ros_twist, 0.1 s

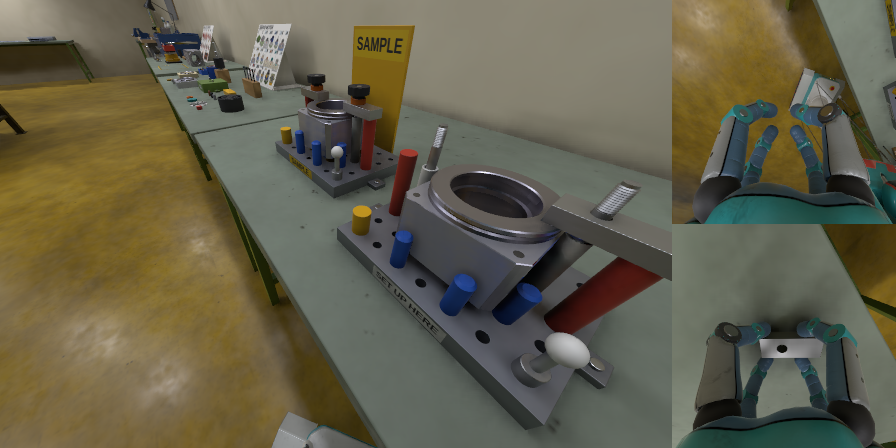R 263 -688 833, -1 0 -100, -81 58 1, 43, tips 0 -28 123, 28 0 123, 0 28 123, -27 0 123. L 313 444 1110, 1 0 -100, 88 -47 0, 24, tips 0 19 123, 19 0 123, 0 -19 123, -19 0 124. Base. Camera 156 26 1033, 71 23 -66, 31 -95 0

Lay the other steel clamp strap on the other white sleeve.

right_twist: {linear: {x: 0.000, y: 0.000, z: 0.000}, angular: {x: 0.00, y: 0.00, z: 0.00}}
right_gripper: {position: 0.039}
right_thumb: {thumb_x: 0.000, thumb_y: 0.000, thumb_z: 0.000}
right_index: {index_x: -0.013, index_y: 0.000, index_z: -0.017}
right_middle: {middle_x: 0.000, middle_y: -0.031, middle_z: -0.008}
right_ring: {ring_x: 0.031, ring_y: 0.000, ring_z: -0.013}
left_twist: {linear: {x: 0.000, y: 0.000, z: 0.000}, angular: {x: 0.00, y: 0.00, z: 0.00}}
left_gripper: {position: 0.025}
left_thumb: {thumb_x: 0.000, thumb_y: 0.000, thumb_z: 0.000}
left_index: {index_x: 0.000, index_y: 0.000, index_z: 0.000}
left_middle: {middle_x: 0.000, middle_y: 0.000, middle_z: 0.000}
left_ring: {ring_x: 0.000, ring_y: 0.000, ring_z: 0.000}
cmd_vel: {linear: {x: 0.000, y: 0.000}, angular: {z: 0.00}}
